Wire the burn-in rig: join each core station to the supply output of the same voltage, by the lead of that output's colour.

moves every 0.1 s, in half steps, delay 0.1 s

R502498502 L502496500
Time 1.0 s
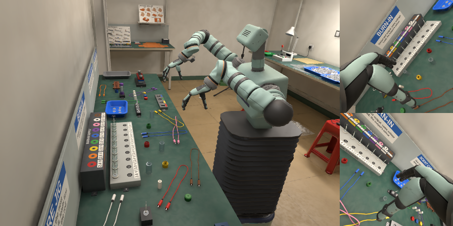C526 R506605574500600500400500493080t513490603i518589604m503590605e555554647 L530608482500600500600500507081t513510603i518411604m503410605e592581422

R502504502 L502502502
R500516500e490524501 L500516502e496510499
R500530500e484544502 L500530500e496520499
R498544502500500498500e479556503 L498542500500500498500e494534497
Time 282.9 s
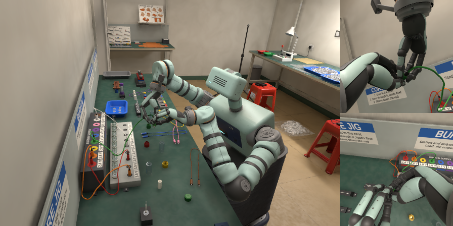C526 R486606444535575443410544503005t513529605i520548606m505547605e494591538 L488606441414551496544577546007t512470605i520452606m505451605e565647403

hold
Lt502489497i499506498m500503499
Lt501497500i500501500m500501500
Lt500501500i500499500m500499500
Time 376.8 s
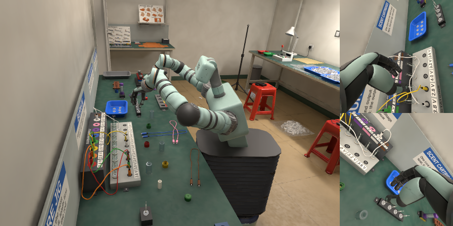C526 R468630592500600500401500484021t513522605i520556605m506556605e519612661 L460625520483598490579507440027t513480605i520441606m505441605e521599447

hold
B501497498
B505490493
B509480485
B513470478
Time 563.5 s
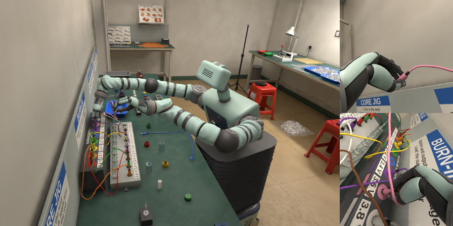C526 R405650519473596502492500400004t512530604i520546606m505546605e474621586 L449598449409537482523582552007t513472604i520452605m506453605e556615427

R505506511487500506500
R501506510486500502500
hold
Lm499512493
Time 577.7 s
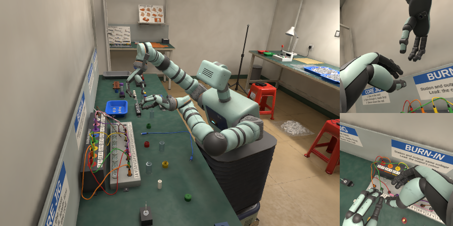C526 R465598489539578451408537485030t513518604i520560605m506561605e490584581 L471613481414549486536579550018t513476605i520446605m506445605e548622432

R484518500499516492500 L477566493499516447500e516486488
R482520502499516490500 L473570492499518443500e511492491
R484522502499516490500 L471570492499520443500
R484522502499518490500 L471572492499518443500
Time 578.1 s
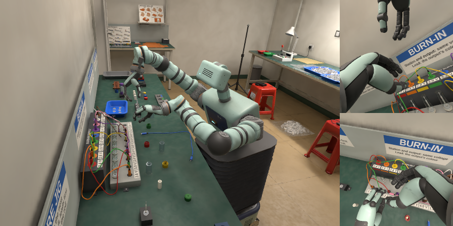C526 R461603489539575446410543496030t513518604i520560605m506561605e489585581 L465629480439579495571557542021t513478605i520444605m506444605e550619430

R484520502499518490500 L471574492499518443500
R484520502499518490500 L469574494499518443500
R484520502499516490500 L469572494497518445500
R486520502499514490500 L472566494498518449500
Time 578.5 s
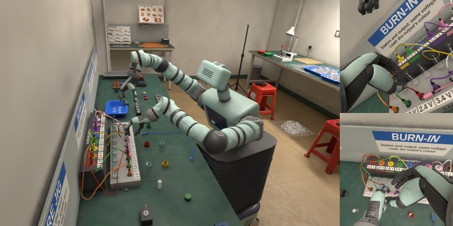C526 R456608488537571440414551507030t513518604i520560605m506561605e488587580 L459647478478598500593521530021t513478605i520444605m506444605e545621435

R490514501499512494500 L480550495499514462500
R494506501499508496500 L488532496499508476500
L498514500500504488500
R504498501500502500500 L502502500
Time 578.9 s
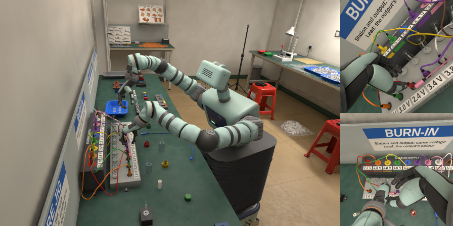C526 R454611488536569437417554512030t513518604i520560605m506561605e487588580 L456656477500600501597500523021t513478605i520444605m506444605e541623440

hold
hold
hold
hold
L503506504498500500500
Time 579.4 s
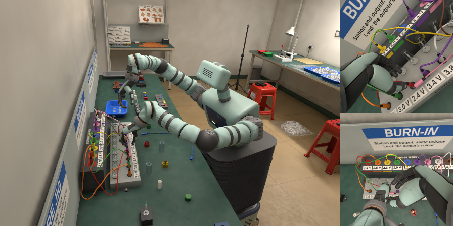C526 R454611488536569437417554513030t513518604i520560605m506561605e487588580 L456656477500600501597500523021t513478605i520444605m506444605e540623441

L503518508
L500534512496500499500
L500548512
L503552508
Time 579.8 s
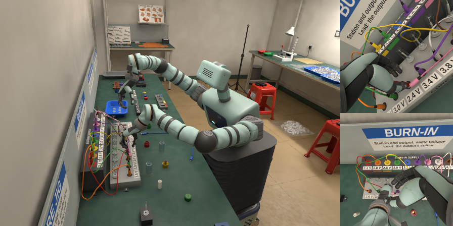C526 R454611488536569437417554513030t513518604i520560605m506561605e487588580 L456664479500600498597500523021t513478605i520444605m506444605e539627442

L503546504
L502536502
L502526500
L504516501
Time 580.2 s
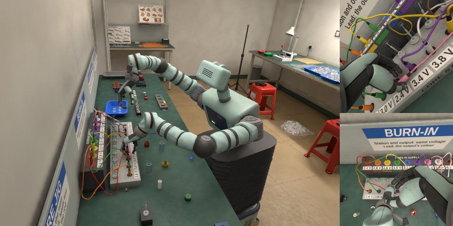C526 R454611488536569437417554513030t513518604i520560605m506561605e487588580 L456673480500600498597500523021t513478605i520444605m506444605e539632441

L504508501
L502502500
L502498500498500500500
hold
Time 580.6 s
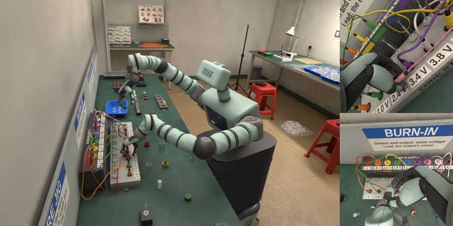C526 R454611488536569437417554513030t513518604i520560605m506561605e487588580 L456675480500600498597500523021t513478605i520444605m506444605e539633441

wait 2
Lt500496500i500503500m500502500
Lt500494500i500505500m500505500
Li500506500
Lt500494500i500506500m500505500
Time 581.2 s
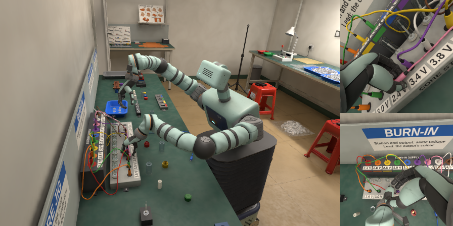C526 R454611488536569437417554513030t513518604i520560605m506561605e487588580 L456675480500600498597500523015t513474605i520448606m506447605e539633442

Lt500495500i500506500m500505500
Lt500498500i500503500m500505500
Lt500495499i499503499m500501500
Lt501488496i499505498m499503498
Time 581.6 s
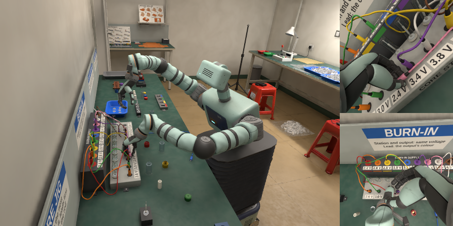C526 R454611488536569437417554513030t513518604i520560605m506561605e487588580 L456674480500600498597500523009t513473605i520451606m506451606e539633442

Lt502482494i498508497m499506497
Lt502482493i498509496m499507496
hold
hold
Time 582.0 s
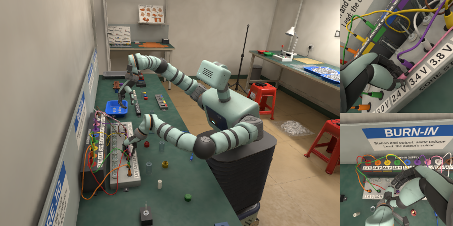C526 R454611488536569437417554513030t513518604i520560605m506561605e487588580 L456675480500600498597500523007t513471605i520452606m505451605e539633442

hold
L507494505
R502498498 L515488510
R504500497 L528482516
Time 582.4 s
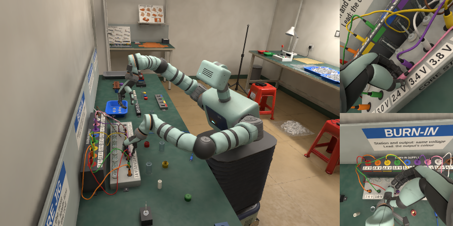C526 R454611488536569437417554513030t513518604i520560605m506561605e487588580 L457674481501600498597500523007t513471604i520452605m505451605e539632441

R506502497 L537476523
R507504495 L535462523e504472497
R507504495 L528448518502500500500
R507504495 L517434508501500506500
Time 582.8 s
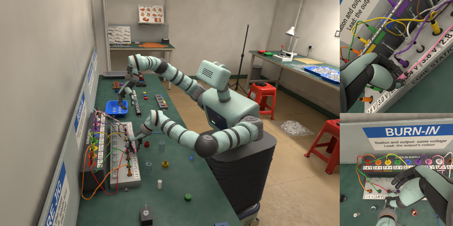C526 R455612487536569437417554513030t513518604i520560605m506561605e487588579 L463668485500600498597501523007t513471604i520452605m505451605e541626439

R505504495 L508424499502498512500
R505504495 L505420489507498527500
R507504495 L505424480511498542500
R507504493 L505428474512498552500
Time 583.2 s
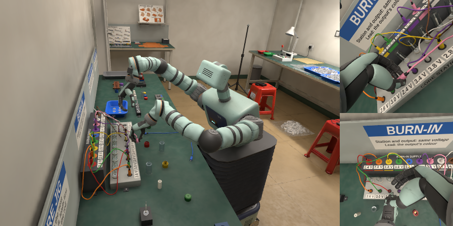C526 R455614486536569437417554513030t513518604i520560605m506561605e487589578 L464652484484599501596515524007t513471604i520452605m505451605e547621434

R507504493 L506432472513498556500
R505504495 L504434472513498556500
R504502497 L501434474513498556500
R504502497 L501438476511498556500
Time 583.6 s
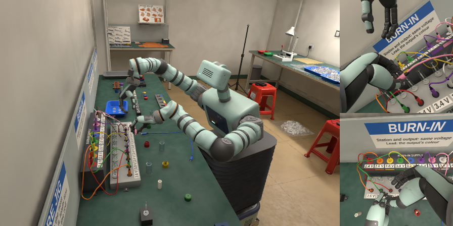C526 R456615484536569437417554513030t513518604i520560605m506561605e487589578 L464637478445583509581550529007t513471604i520452605m505451605e556627424

R504502497 L501444478512498552500
R504502497 L500456484509498539500
L501472490505498527500
L501486496502500514500
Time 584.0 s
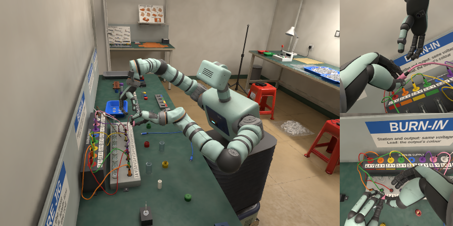C526 R457616483536569437417554513030t513518604i520560605m506561605e487589577 L463625474421560514561572535007t512471604i520452605m505451605e560634421

hold
L502496500
hold
Lt501484494
hold
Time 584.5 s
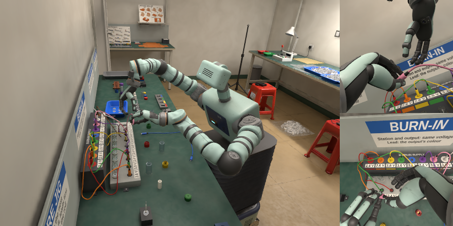C526 R457616483536569437417554513030t513518604i520560605m506561605e487589577 L463624473419557514558574535007t512471604i520452605m505451605e560635421

R502498502
hold
hold
R504502499498502500500
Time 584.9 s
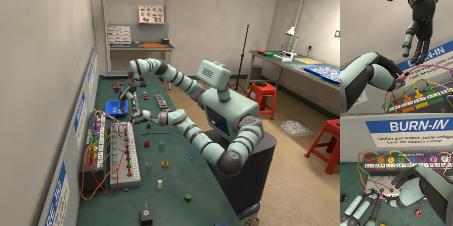C526 R457616483536569437417554513030t513518604i520560605m506561605e487589577 L463624473419557514558574535007t512471604i520452605m505451605e560635421

R509508493
R514518486496504501500
R517524480494504501500
R517524478494504499500
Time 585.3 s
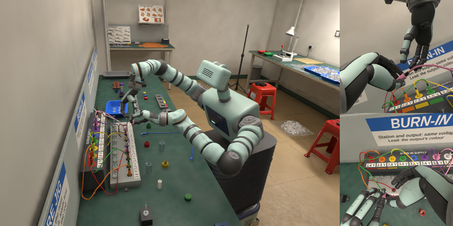C526 R459620480534567434417554513030t513518604i520560605m506561605e486590577 L463624473419557514558574535007t512471604i520452605m505451605e560635421

R514520482496502499500
R509512489
R507504495
R504500499
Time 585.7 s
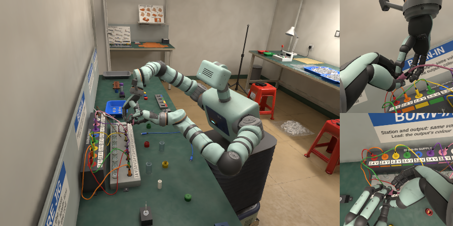C526 R461624476533566433417555513030t513518604i520560605m506561605e486591575 L463624473419557514558574535007t512471604i520452605m505451605e560635421

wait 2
Rt500503500i500497500m500497500
Rt500505500i500495500m500495500
Rt500505500i500495500m500495500
Rt500504500i500495500m500495500
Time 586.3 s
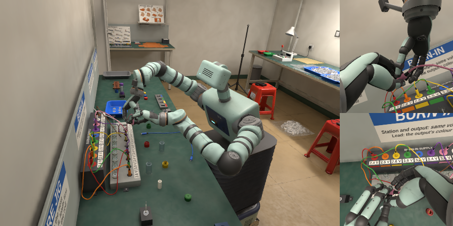C526 R461624476533566433417555513023t513521604i520557605m506557605e486591575 L463624473419557514558574535007t512471604i520452605m505451605e560635421

Rt500504500i500495500m500495500
Rt500504500i500495500m500495500
Rt500504500i500495500m500494500
Rt500504500i500495500m500494500
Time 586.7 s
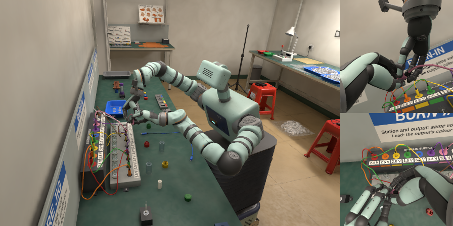C526 R461624476533566433417555513012t513526604i520551605m506551605e486591575 L463624473419557514558574535007t512471604i520452605m505451605e560635421

Rt500504500i500495500m500494500
Rt500499500i500494500m500494500
Rt500503499i499498499m499498499
Rt500509497i499497498m499497497
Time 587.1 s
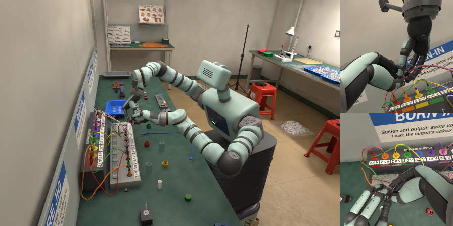C526 R461624476533566433417555513008t513526605i521547606m506546607e486591575 L463624473419557514558574535007t512471604i520452605m505451605e560635421

Rt501515495i498496497m499496496
Ri499495498m500495497
Ri499494498
hold
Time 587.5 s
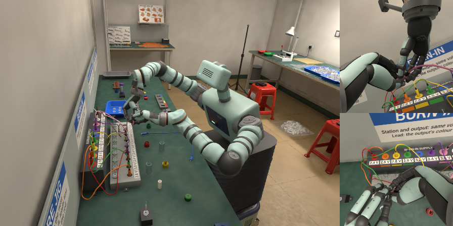C526 R461624476533566433417555513005t513529604i520548605m505546605e486591575 L463624473419557514558574535007t512471604i520452605m505451605e560635421

Rt501511497
Ri498494498
hold
Lt502488496i499507498m500505498
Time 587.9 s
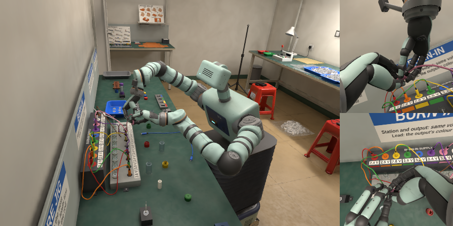C526 R461624476533566433417555513005t513529604i520547605m506546605e486591575 L463624473419557514558574535007t512471604i520452605m505451605e560635421

Lt501496499i500502499m500502499
Lt500501500i500499500m500499500
Lt499501500m500499500
Lt499501500i500498500m500498500
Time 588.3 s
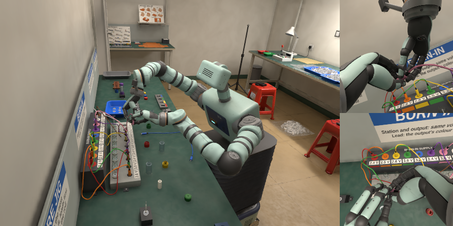C526 R461624476533566433417555513005t513529604i520547605m506546605e486591575 L463624473419557514558574535010t512472605i520450606m505450605e560635421

Lt500502500i500498500m500497500
Lt500505500i500494500m500495500
hold
hold
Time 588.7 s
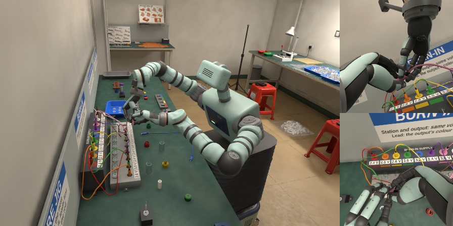C526 R461624476533566433417555513005t513529604i520547605m506546605e486591575 L463624473419557514558574535017t512476605i520446606m505446605e560635421

Lt501501500
hold
L506494501e500494500
L512490502e504490497
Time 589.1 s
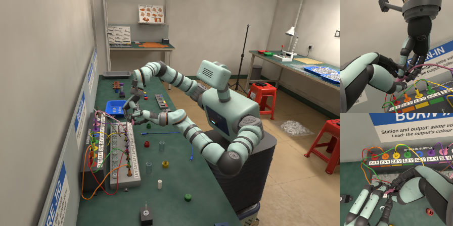C526 R461624476533566433417555513005t513529604i520547605m506546605e486592575 L463624473419557514558574535021t513478605i520444606m505444605e561634421

R501496504500500502500 L518484500
R501498510501496504500 L525480497
R494504528509488511500 L529478496
R486508547514478518500e493504523 L531478498
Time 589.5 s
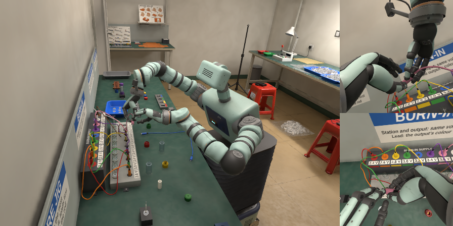C526 R460625479533569436415551511005t513529604i520547605m506546605e485592577 L468621472419557514558574535021t513478605i520444606m505444605e564631419

R479512566519468525500 L527480495499498494500
R478516580522462529500 L523486495499498490500
R475518584524460531500 L517492492498498484500
R475518584526460532500 L513496492497498477500
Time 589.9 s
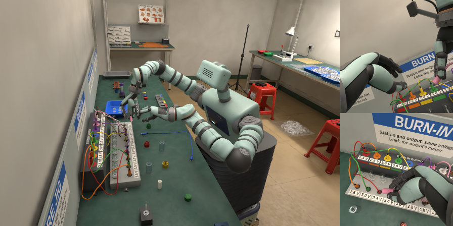C526 R455629496531585457405531493005t513529604i520547605m506546605e483593589 L473619470423563513563570535021t513478605i520444606m505444605e567626417

R475520584526460534500 L513498490497498475500
R475520584526460534500 L512498487497498473500
R477518584526460532500 L512498487495498473500
R477518584526460532500 L511498489495498473500
